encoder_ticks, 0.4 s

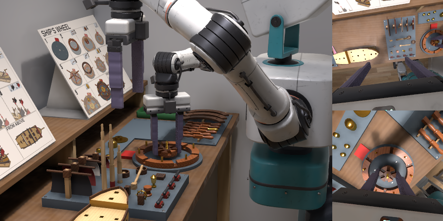R joints 94 31 -85 111 -84 96 -39, 396 -91 27, 0 0 -100, -87 -49 0, 59. L joints 155 46 -121 90 132 -110 39, 380 290 289, 0 0 -100, 0 -100 0, 128. Torso joints 213. Base. Camera 1 1392 584, 25 -93 -27, -97 -26 -1
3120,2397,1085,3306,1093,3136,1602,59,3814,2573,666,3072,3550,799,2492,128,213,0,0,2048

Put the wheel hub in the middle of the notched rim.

3112,2398,1079,3308,1083,3129,1601,49,3813,2573,666,3071,3550,799,2491,128,213,0,0,2048
